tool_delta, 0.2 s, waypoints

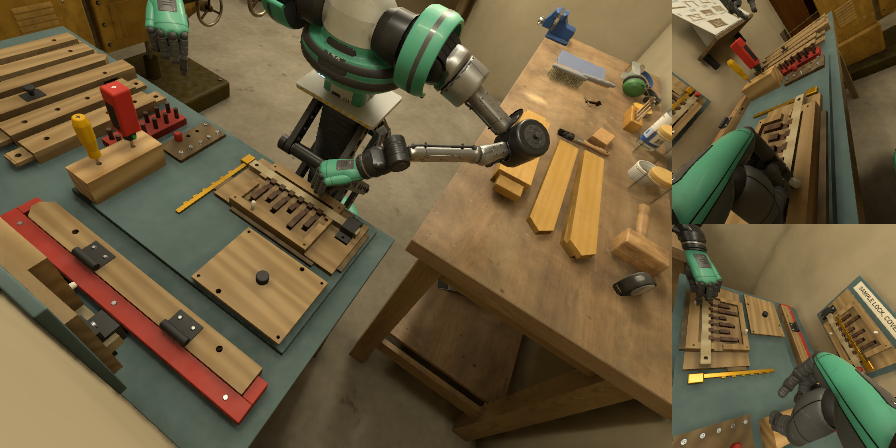R -248 446 748, 1 100 0, 29 -1 -96, 9, tips 15 30 124, 16 64 126, 6 43 74, -10 40 66, -22 39 59. L 103 641 616, -15 99 1, 99 15 -5, 0, tips 21 -44 80, 17 -51 126, 6 -43 74, -10 -40 66, -23 -39 60. Base. Camera 1515, 16 77 62, 98 -21 0

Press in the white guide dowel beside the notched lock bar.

R501500500500500499501t501500500i500500500m501500499r500500500l500500500 L501500483498500501500t500500500i503516494m500500501r499500501l500500500 B500500501
